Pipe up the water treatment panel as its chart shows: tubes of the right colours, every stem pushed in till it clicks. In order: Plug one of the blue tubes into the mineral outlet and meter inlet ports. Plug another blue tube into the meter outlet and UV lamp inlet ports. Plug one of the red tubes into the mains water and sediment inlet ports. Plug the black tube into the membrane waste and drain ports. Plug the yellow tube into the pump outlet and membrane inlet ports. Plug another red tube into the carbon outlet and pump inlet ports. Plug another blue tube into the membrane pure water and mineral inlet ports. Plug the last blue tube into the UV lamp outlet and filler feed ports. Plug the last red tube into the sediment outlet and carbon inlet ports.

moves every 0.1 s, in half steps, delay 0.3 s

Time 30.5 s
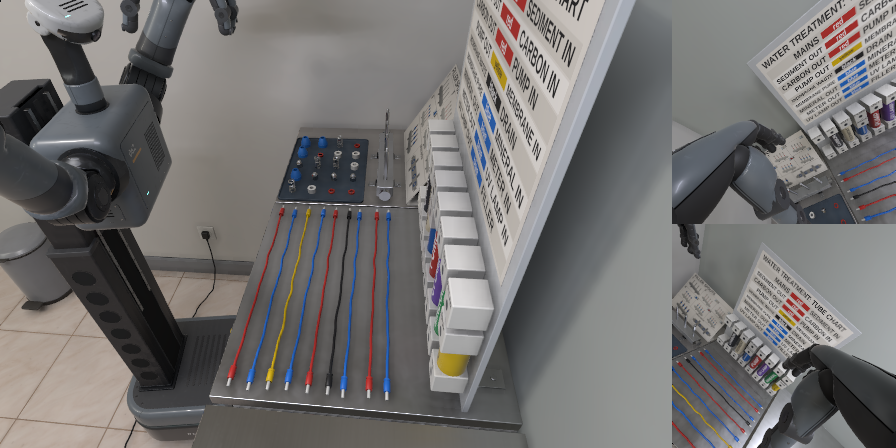C542 R452535384500600500600500505096t517487622i529606624m506607625r482607621e378559364 L488544485501600500400501495096t517513622i529394623m506393625r482393621e408551532

hold
R500496500 L500494500
R500482500e500484500 L500482500e500484500
R498466501e499466498 L500468500e499466503
R498454501e501456502 L498456501e500456500
R498446501e503452510 L498446501e502456490
R500450500e502452508 L498448501e502456490
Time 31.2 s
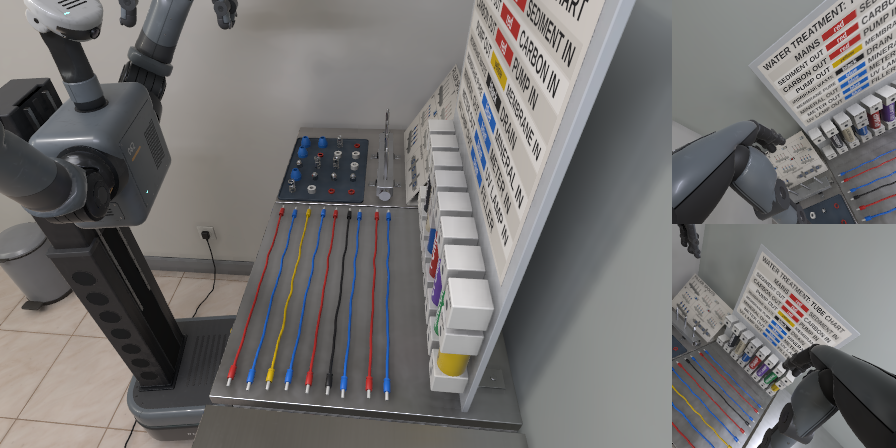C542 R452532384500600500600500505096t517487622i529606624m506607625r482607621e379558364 L488541485501600500400501495096t517513622i529394623m506393625r482393621e408549532

R500460500e498458501 L500460500e500458500
R500462500e499462498 L502462499e499460503
R500460500e500460500 L500460500e500460500
R500460500e500460500 L498460501e501460502
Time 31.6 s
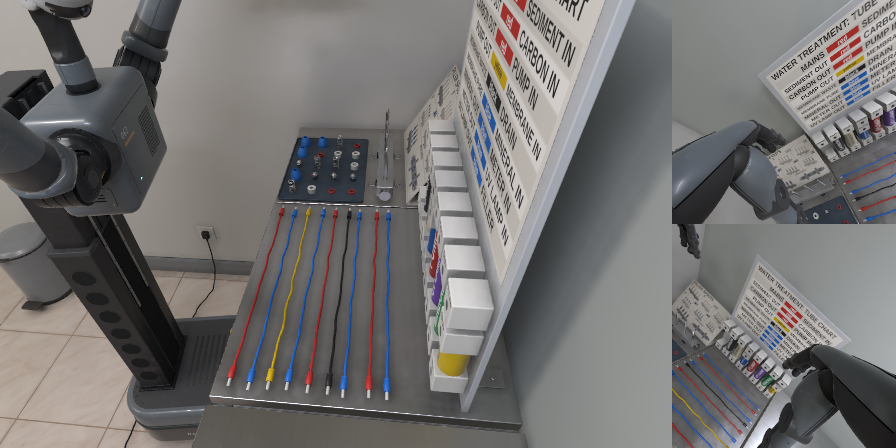C542 R452521384500600500600500505096t517487622i529606624m506607625r482607621e379548366 L487530485500600500400500495096t517513622i529394623m506393625r482393621e408540530

R498466501e499464494 L498466501e499462507
R498478501e497474486 L500478500e498468513
hold
hold
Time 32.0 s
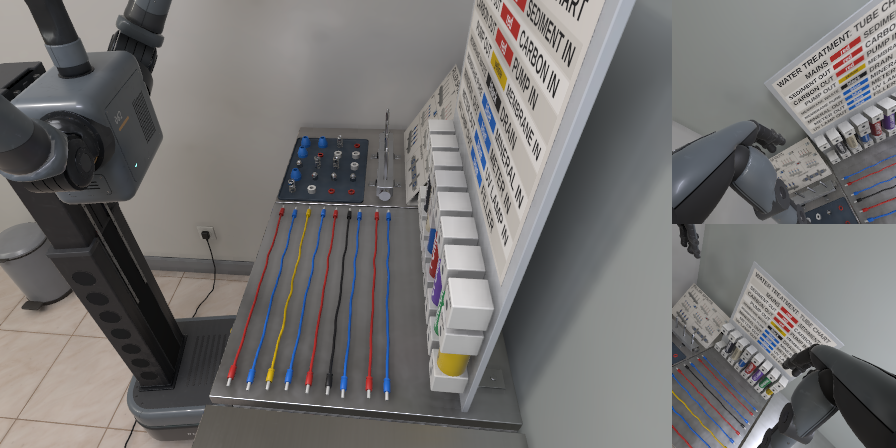C542 R452513384500600500600500505096t517487622i529606624m506607625r482607621e379539366 L488521485500600500400501495096t517513622i529394623m506393625r482393621e408531531

hold
hold
hold
R500500500
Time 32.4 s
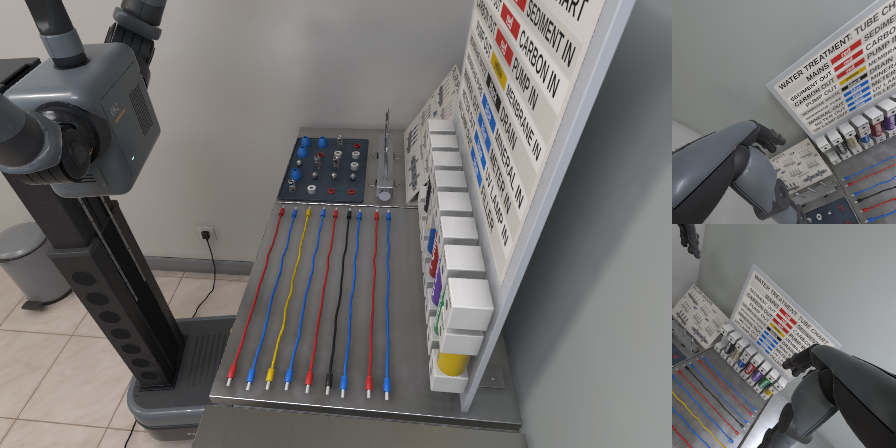C542 R452511384500600500600499505096t517487622i529606624m506607625r482607621e378536363 L488520485501600500400501495096t517513622i529394623m506393625r482393621e408527532

R500504496500502500500
R504512487503508501500
R510524477505514502500
R516536467506518503500
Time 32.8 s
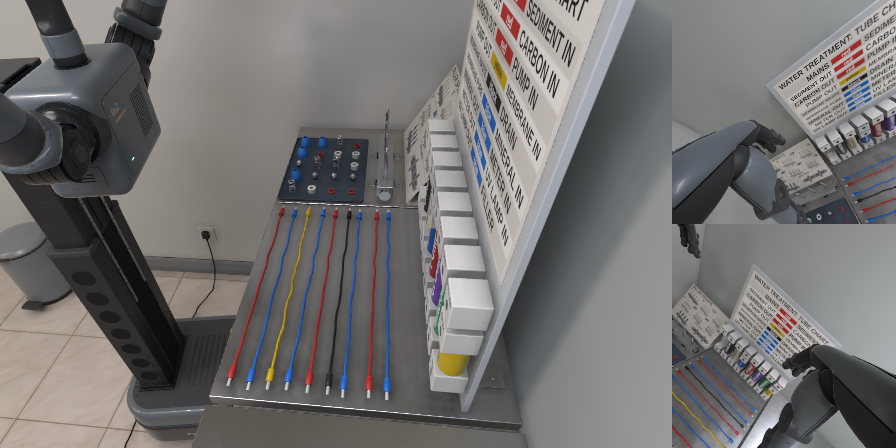C542 R452511384500600500600500505096t517487622i529606624m506607625r482607621e378536364 L488520485501600500400501495096t517513622i529394623m506393625r482393621e408527532

R520548460507522505500
R524564456510528506500
R529578456513530507500
R532594458513532507500
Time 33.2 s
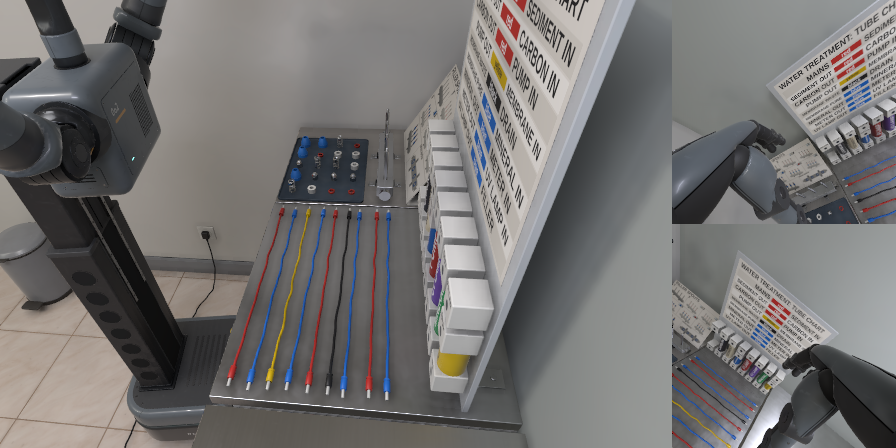C542 R454517379499600504600502494096t517487622i529606623m506607625r482607621e378539360 L488520485501600500400501495096t517513622i529394623m506393625r482393621e408527532

R534608466513532507500
R536622479514532509500
R536634495514528509500
R536654513506520511500
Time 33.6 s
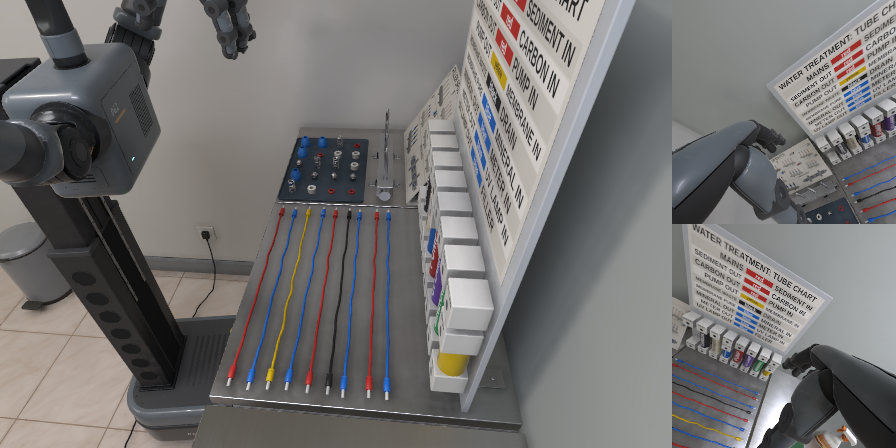C542 R461536370496599514595508471096t517487622i529606623m506607625r482607621e379549350 L488520485501600500400501495096t517513622i529394623m506393625r482393621e408527532

R530682527493506517500e516574469
R516704539487490523500e517580473
R495710552486478521500e510586477
R488696547490478514500e506594481
